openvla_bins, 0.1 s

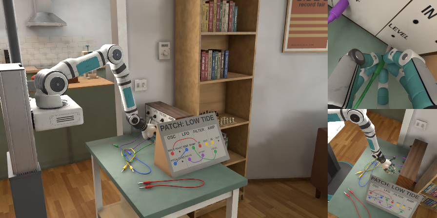R -28 201 1772, 63 58 52, 28 46 -84, 17, tips 0 -16 147, 15 -5 147, 10 13 147, -9 15 147, -16 -7 147. Base. Camera 735, -1 -96 -27

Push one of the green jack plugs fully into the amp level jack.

128 128 128 128 128 128 25 128 128 128 128 128 128 128 128 128 128 128 128 128 129 128 128 128 128
